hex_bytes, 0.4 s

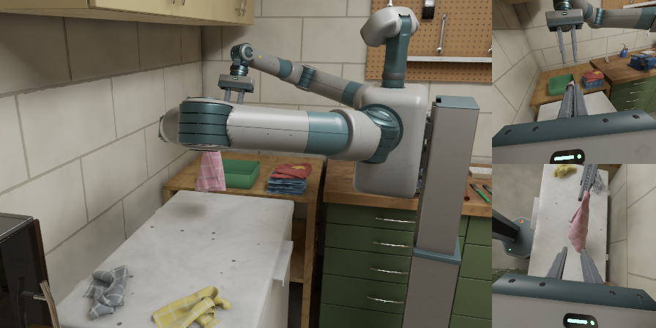R -59 302 1483, -18 90 -39, -96 -7 28, 34. L -113 320 1322, 34 29 90, 93 0 -36, 2. Base. Camera 665, 0 30 95, 100 -1 0

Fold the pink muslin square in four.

7056E47CA71AA18937BCD8FA7FE6A176D66F83DF55800800800
